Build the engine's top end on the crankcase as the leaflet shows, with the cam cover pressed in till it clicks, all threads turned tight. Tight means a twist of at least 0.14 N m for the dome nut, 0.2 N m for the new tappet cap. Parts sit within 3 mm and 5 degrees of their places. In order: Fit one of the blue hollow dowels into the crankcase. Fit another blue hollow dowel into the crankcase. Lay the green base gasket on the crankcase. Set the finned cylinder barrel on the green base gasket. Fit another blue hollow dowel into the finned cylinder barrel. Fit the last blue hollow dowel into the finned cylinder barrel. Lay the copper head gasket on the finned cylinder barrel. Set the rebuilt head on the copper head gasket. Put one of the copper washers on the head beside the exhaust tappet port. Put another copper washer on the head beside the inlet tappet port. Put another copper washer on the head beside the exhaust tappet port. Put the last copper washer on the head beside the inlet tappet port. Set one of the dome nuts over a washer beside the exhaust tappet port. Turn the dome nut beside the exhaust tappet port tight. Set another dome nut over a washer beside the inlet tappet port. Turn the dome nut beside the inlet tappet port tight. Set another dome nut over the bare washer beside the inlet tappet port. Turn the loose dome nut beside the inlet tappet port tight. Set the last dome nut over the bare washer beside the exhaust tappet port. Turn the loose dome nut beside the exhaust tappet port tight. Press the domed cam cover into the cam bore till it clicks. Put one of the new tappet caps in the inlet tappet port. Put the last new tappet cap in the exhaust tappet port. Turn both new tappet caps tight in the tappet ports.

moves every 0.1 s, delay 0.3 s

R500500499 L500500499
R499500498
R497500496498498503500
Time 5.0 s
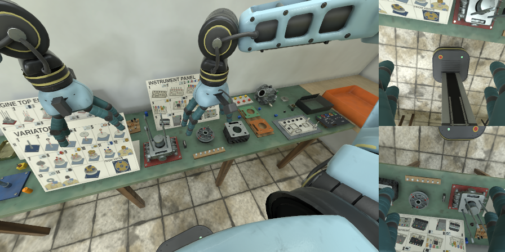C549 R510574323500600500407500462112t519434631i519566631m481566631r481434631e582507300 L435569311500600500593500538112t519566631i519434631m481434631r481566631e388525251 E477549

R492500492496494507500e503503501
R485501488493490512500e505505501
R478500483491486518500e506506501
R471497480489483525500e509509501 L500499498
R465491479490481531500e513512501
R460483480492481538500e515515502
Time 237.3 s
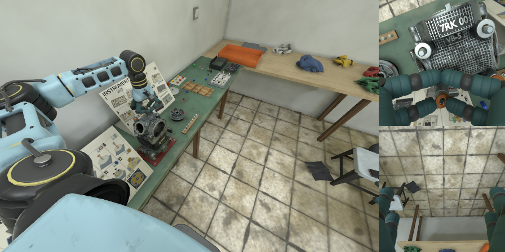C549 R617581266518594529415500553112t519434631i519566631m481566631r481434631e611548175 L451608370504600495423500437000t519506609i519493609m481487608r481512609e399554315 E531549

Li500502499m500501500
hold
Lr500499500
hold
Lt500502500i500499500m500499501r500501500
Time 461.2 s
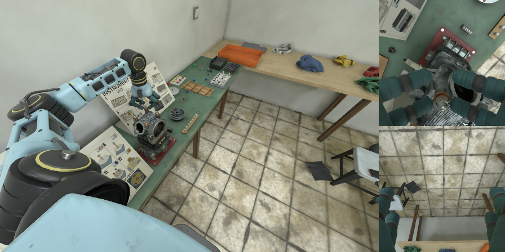C549 R617581266518594529415500553112t519434631i519566631m481566631r481434631e611548175 L447610379500600500600500505019t519518609i519482609m481483609r481517609e403563317 E531549

hold
Lt500495500i500505500m500505500r500495500
Lt500495500i500505500m500505500
Lt500495500i500505500m500499500r500501500
Lt500495500i500505500m500499500
Lt500495500i500505500m500499499
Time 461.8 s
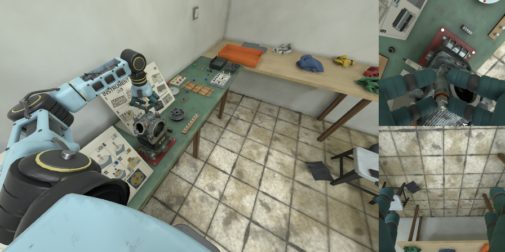C549 R617581266518594529415500553112t519434631i519566631m481566631r481434631e611548175 L447610379500600500600500505008t519512609i519487609m481487609r481513609e403563317 E531549

Lt500499500i500501499m500501499r500499499
L500500499500503500500t500496496i500507494m500509494r500491494
L501500499500508500500t500496495i500509492m500512493r500489493
L502500499500513500500t500494494i500511491m500513491r500487491
L503500499500517500500t500498498i500505496m500508495r500492495
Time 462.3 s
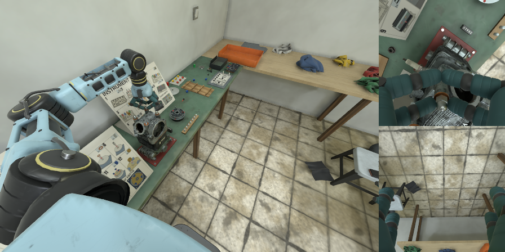C549 R617581266518594529415500553112t519434631i519566631m481566631r481434631e611548175 L447610379500600500600500505000t519506609i519492609m481486609r481514609e403563317 E531549

L503500499500520500500t500501501i500499500m500503499r500497499
L503500499500521500500t500502501i500498500m500502499r500498499
L503500499500519500500t500502501i500498500
L503500498500517500500t500501500
L502500499500512500500t500497497i500505496m500508495r500492495
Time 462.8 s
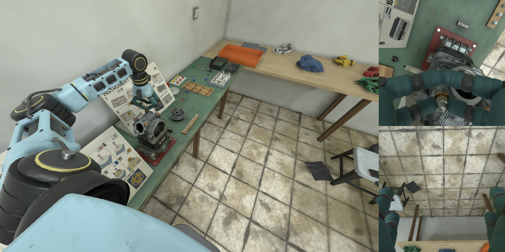C549 R617581266518594529415500553112t519434631i519566631m481566631r481434631e611548175 L449610379500600500598500478000t519507608i519493608m481488609r481513609e404564318 E531549

L501500499500507500500t500490491i500515487m500518485r500483486
Lt500485486i500521478m500524475r500477476
Lt500488489i500517482m500522477r500478478
Lt500492492i500513487m500519482r500481482
Lt500495495i500509491m500516486r500484487
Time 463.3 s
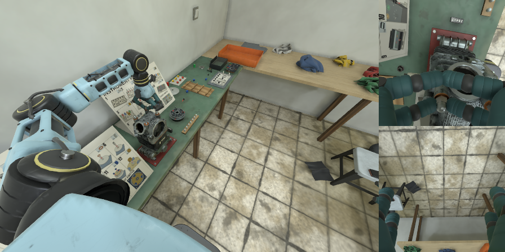C549 R617581266518594529415500553112t519434631i519566631m481566631r481434631e611547175 L449610379499600500592500462000t519505606i519496605m481488609r481512608e404564318 E531549

L500500499500503500500t500498497i500504495m500512490r500488491
L501500499500507500500t500501500i500500499m500508495r500492495
L502500498500512500500t500504502i500495502m500503498r500497498
L502500498500516500500t500505503i500494503m500502499r500499499
L503500498500518500500t500504502m500502499
L503500498500519500500t500498498i500503498m500508495r500493495
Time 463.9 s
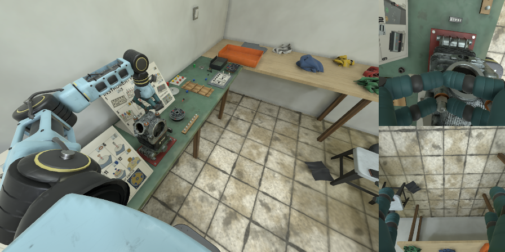C549 R617581266518594529415500553112t519434631i519566631m481566631r481434631e611548176 L450610379499600500590500457000t519507606i519495605m481488609r481512608e404564318 E531549

L503500497500518500500t500489491i500514487m500517485r500483486
L502500497500516500500t500484485i500521477m500524475r500477476
L501499498500511500500t500487488i500518481m500524474r500477475
L501499498500506500500t500492494i500512489m500521479r500479480
Lt500495497i500508494m500518484r500482485
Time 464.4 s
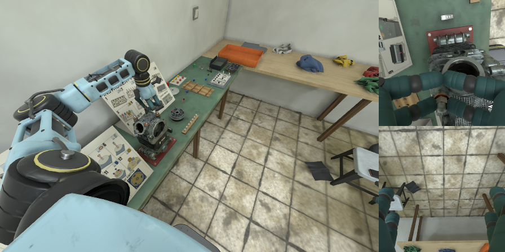C549 R617581266518594529415500553112t519434631i519566631m481566631r481434631e611547175 L451610378499600500574500433000t519506604i519496603m481488609r481512608e404564318 E531549

L500499499t500498499i500504497m500515488r500486489
Lt500501500i500500499m500511492r500490493
Lt500504502i500496502m500506496r500494497
Lt500506503i500492504m500502499r500498499
hold
L500500499t500499499i500501499m500508495r500493495
